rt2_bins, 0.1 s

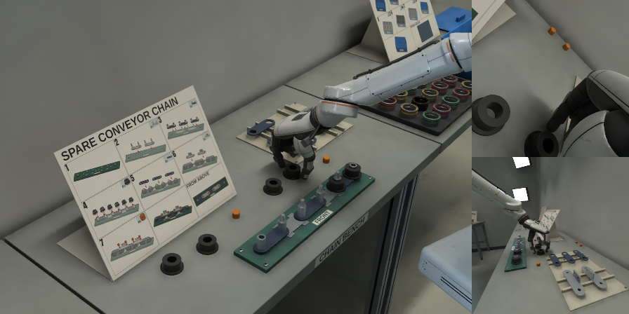R 549 304 24, 5 -16 -99, 97 25 0, 34, tips 21 28 176, 22 105 178, 9 62 105, -14 57 94, -30 55 84. Base. Camera -556 1233 968, 70 -47 -54, -54 -84 3

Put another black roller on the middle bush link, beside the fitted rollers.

0 128 128 128 128 128 128 210 128 132 128 128 123 128 128 128 128 128 128 128 128 128 128 128 128 128
